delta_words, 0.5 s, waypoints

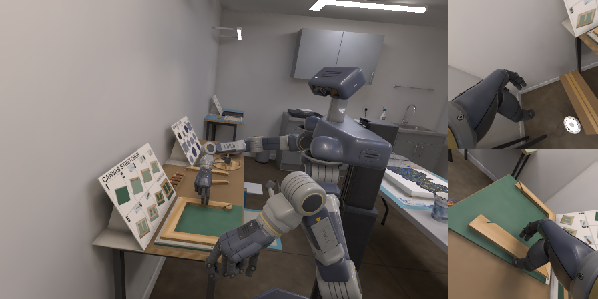R -36 578 1014, 0 100 0, -4 0 -100, 51, tips 17 12 125, 24 79 126, 6 78 125, -10 41 58, -22 41 52. L 57 414 417, -1 100 0, 99 1 13, 58, tips 15 -10 125, 23 -83 125, 7 -83 125, -10 -40 66, -22 -39 59. Base. Camera 626, 3 31 95, 100 -9 0

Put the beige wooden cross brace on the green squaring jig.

R right 58 up 56 away 79 ccw 3 open 4t498500500i500503500m500504500r500499506l501498506 L right 0 open 1t500500500i500500500m500500500r500500500l500500500 B500500500
